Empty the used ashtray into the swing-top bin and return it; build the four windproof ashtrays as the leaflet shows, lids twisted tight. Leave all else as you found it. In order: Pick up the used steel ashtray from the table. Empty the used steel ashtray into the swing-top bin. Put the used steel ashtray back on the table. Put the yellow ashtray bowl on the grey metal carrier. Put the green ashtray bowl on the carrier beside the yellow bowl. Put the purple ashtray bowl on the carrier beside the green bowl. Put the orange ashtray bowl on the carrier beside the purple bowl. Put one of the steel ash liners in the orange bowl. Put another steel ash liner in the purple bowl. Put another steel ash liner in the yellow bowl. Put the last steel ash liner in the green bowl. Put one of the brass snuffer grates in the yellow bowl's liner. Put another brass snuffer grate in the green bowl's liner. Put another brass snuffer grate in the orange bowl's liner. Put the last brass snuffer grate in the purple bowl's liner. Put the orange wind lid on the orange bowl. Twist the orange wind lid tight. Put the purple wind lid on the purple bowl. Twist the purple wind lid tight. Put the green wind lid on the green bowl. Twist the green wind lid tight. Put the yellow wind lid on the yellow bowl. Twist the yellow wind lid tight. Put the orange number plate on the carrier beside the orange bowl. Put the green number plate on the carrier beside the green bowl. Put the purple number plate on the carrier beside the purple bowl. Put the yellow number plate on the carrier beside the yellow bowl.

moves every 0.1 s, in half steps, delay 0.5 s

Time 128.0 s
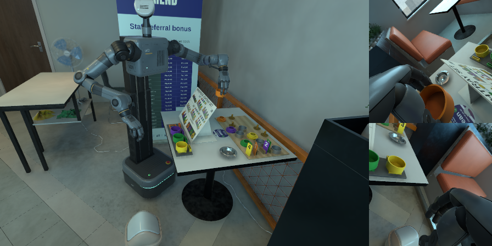C528 R435650479500600500581500442034t517522623i526572625m506572624r487540567e341587541 L563603563500600501489499599064t516493624i527412625m506413625r487458556e535571671

L415560492500512500500
L424574501
L430584509498492501500t503478498i499512500r500499500
L435586513498484501500
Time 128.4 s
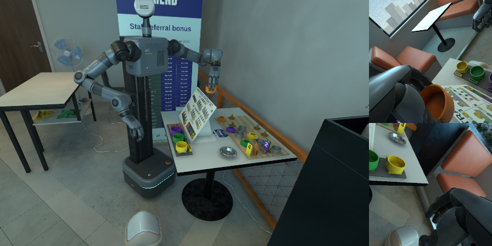C528 R435651479500600500581500442034t517522623i526572625m506572624r487540567e341587542 L543595554500600501513499599064t516493624i527412625m506413625r487458556e538571663

L437588517500480500500
L437588517500476500500
L437588517500474500500
L435586518500472500500
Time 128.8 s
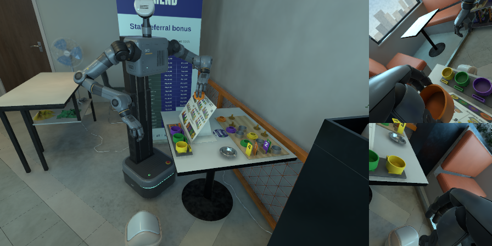C528 R435651479500600500581500442034t517522623i526572625m506572624r487540567e341587542 L525609553500600501520499598064t516493624i527412625m506413625r487458556e536577662

L435584518500468500500
L436584519499466498500
L435584518499466498500
L434584516499466498500
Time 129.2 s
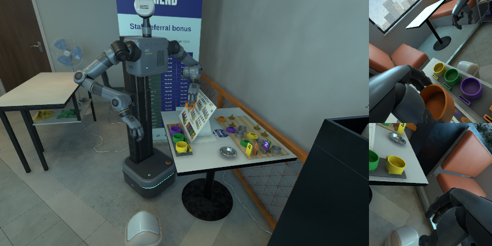C528 R435650479500600500581500442034t517522623i526572625m506572624r487540567e341587541 L511629556499600501504499600064t517493624i527412625m506413624r486457556e526588668

L438580516499468498500
L446574514502470499500
L460560509500478500500
L476544506499488498500
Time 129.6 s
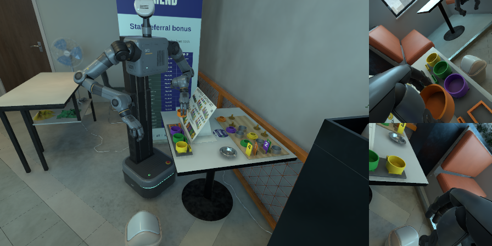C528 R435650479500600500581500442034t517522623i526572625m506572624r487540567e341587541 L496647561499600501480499598064t517493624i527412625m506413624r486457556e509601672

L490524503500494500500
L498508501500498500500
hold
hold
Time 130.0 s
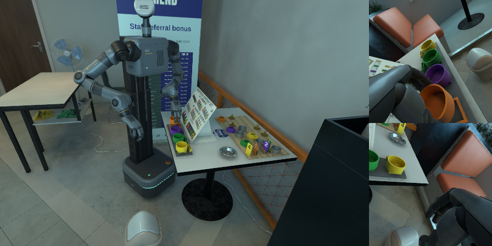C528 R435650479500600500581500442034t517522623i526572625m506572624r487540567e341587541 L483664564499600501458498591064t517493624i527412625m506413624r486457556e487609674

L502500499
L503506501501500502500
L504512503t500478498m500510499
L504512503501500502500
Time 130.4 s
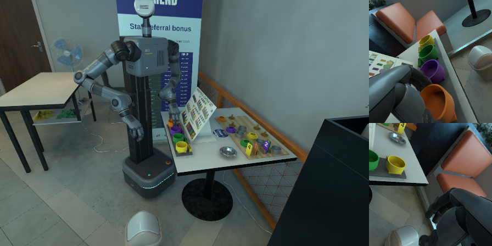C528 R435650479500600500581500442034t517522623i526572625m506572624r487540567e341587541 L481668564499600501454499589064t517493624i527412625m506413624r486457556e482610674

L502510499
L500510500
hold
L501508502
L501506502
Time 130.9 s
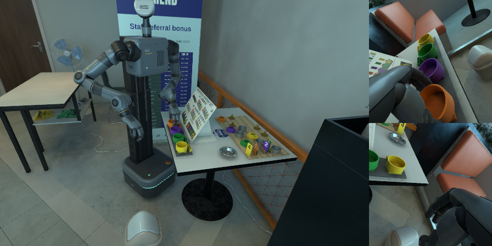C528 R435651479500600500581500442034t517522623i526572625m506572624r487540567e341587542 L482670564498600501454498589064t517493624i527412625m506413624r486457556e482610674

hold
hold
L500496500502498499500
L500494500502496499500
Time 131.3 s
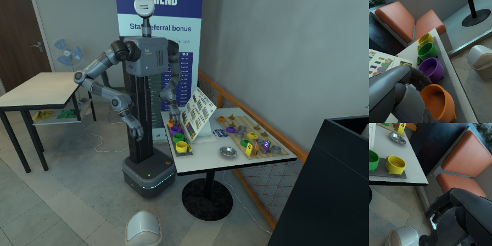C528 R434650480500600500581500442034t517522623i526572625m506572624r487540567e341587542 L482670564498600501454498589064t517493624i527413625m506414624r486457556e482611674

L500496500502490499500
L498498501502484499500
L498498501500488500500
hold
hold
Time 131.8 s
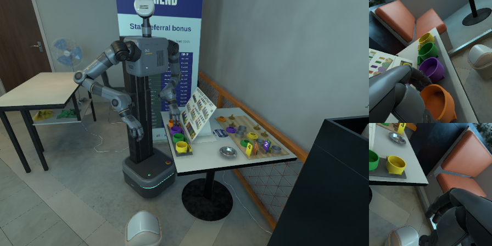C528 R435651479500600500581500442034t517522623i526572625m506572624r487540567e341588542 L482670564498600502453498588064t516493624i527412625m506413625r486457556e482611674

hold
L500502500
L500504500t503478498
L500506500497500499500
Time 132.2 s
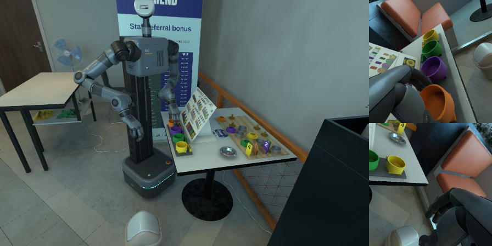C528 R435650479500600500581500442034t517522623i526572625m506572624r487540567e341587541 L482669564498600502446497584064t516493624i527412625m506413625r486457556e478612673

L500508500
L498508501
L500508500
L500508500
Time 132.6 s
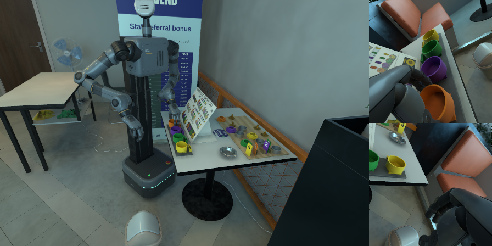C528 R435650479500600500581500442034t517522623i526572625m506572624r487540567e341587541 L482670564498600502446497584064t516493624i527412625m506413625r486457556e478612673

L500508500
L501510502
hold
hold
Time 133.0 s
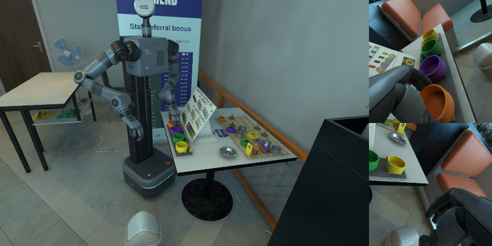C528 R435650479500600500581500442034t517522623i526572625m506572624r487540567e341587541 L482671564499600501446498584064t517493624i527412625m506413625r486457556e478611673

L500504500t501489500i500506500m500505500
L501506502t500499500i500500501m500500501
Lt500501500i500499500m500499500
L499502503t500501500i500498500m500498500
L498486501t500502500i500498499m500498499
L504468500501502502500t500501500i500499500m500499500
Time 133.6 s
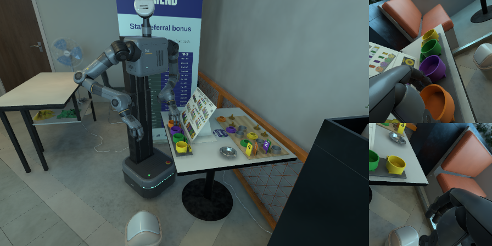C528 R435650479500600500581500442034t517522623i526572625m506572624r487540567e341587542 L482671564499600500446499584064t517494624i527413625m506414624r486457556e478611673

L522456495500512500500t500503500i500497500m500497500
L543450492500522500500t500503500i500498500m500497500r500500501
L560442490500530500500r500502504
L570432487500536500500r500503506
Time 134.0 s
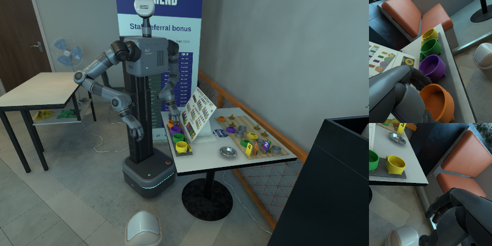C528 R435651479500600500581500442034t517522623i526572625m506572624r487540567e341588541 L481671564499600501446498584068t516496623i527410625m506411625r486457556e477611673

L573424485500536500500r500502507e611462493
L571418484501534502500r500501506
L568414483501532502500r500500504
L565412482500528500500
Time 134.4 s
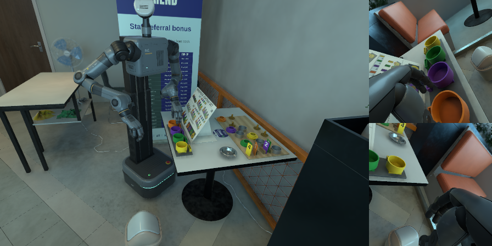C528 R434650479500600500581500442034t517522623i526572625m506572624r487540567e341587541 L488662563498600501455498590074t516499623i528408625m506408625r486457557e483610674

L563410483500522500500r500500501
L563410483501518502500r500500501
L561410482499514503500
L561408482
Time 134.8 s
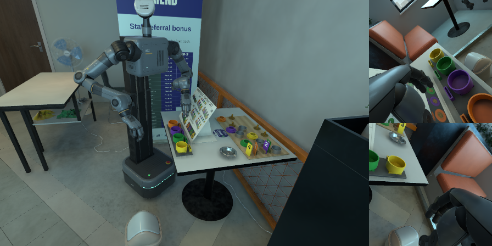C528 R435650479500600500581500442034t517522623i526572625m506572624r487540567e341587542 L503645560499600502481498598075t516499623i528408625m506408625r487460565e506603672

L562410484500500500500
L566414484500492500500
L574426487500482500500
L580440490500472500500
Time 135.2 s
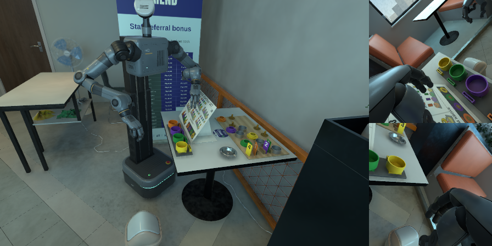C528 R435650479500600500581500442034t517522623i526572625m506572624r487540567e341587542 L518626556499600502497498600075t516499623i528408625m506408625r487460566e523591668

L586466496500466500500
L587492503500462500500
L591516507500462500500
L593534511500464500500
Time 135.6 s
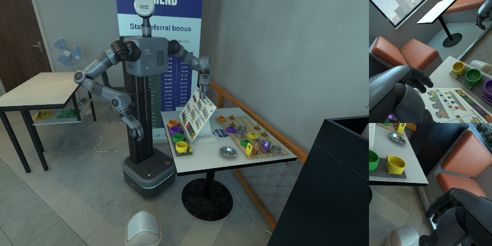C528 R435650479500600500581500442034t517522623i526572625m506572624r487540567e341587542 L530609553499600501496499600075t516499623i528408625m506408625r487460567e532582663

L592550513501468497500
L590560514501472497500
L589566515499478498500
L586570514499480498500
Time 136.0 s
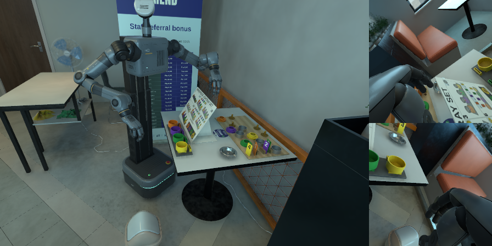C528 R435650479500600500581500442034t517522623i526572625m506572624r487540567e341587542 L550601552498600501469498595075t516499623i528408625m506408625r487460567e536579660

L582574516500484500500
L581576517500486500500
L578578516499488498500
L577580514501490497500
